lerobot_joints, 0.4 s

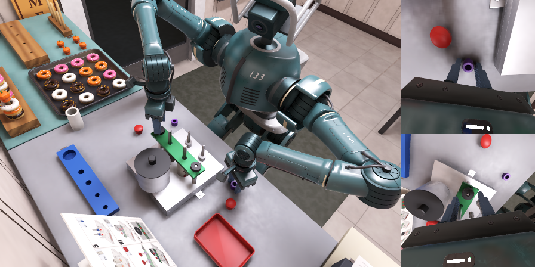R joints 131 16 -116 95 -51 77 -66, 422 -39 160, 0 0 -100, -75 -66 0, 44. L joints 117 60 -121 137 -86 75 -122, 308 216 16, 0 0 -100, -26 -97 0, 33. Torso joints 256. Base. Camera 716 426 771, -46 -45 -76, -76 64 8
{"right_j1.pos": 131.3, "right_j2.pos": 16.3, "right_j3.pos": -116.5, "right_j4.pos": 95.4, "right_j5.pos": -50.9, "right_j6.pos": 77.1, "right_j7.pos": -66.2, "right_grip.pos": 40, "left_j1.pos": 116.8, "left_j2.pos": 60.1, "left_j3.pos": -121.1, "left_j4.pos": 137.4, "left_j5.pos": -86.4, "left_j6.pos": 75.4, "left_j7.pos": -121.8, "left_grip.pos": 30, "t1.pos": 256.0, "forward.pos": 0.0, "left.pos": 0.0, "turn_left.pos": 0.0}

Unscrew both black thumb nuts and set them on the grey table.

{"right_j1.pos": 132.4, "right_j2.pos": 15.8, "right_j3.pos": -117.8, "right_j4.pos": 95.4, "right_j5.pos": -49.6, "right_j6.pos": 76.2, "right_j7.pos": -57.7, "right_grip.pos": 40, "left_j1.pos": 117.1, "left_j2.pos": 60.2, "left_j3.pos": -120.8, "left_j4.pos": 137.5, "left_j5.pos": -86.0, "left_j6.pos": 75.7, "left_j7.pos": -121.9, "left_grip.pos": 34, "t1.pos": 256.1, "forward.pos": -0.1, "left.pos": -0.1, "turn_left.pos": 0.0}
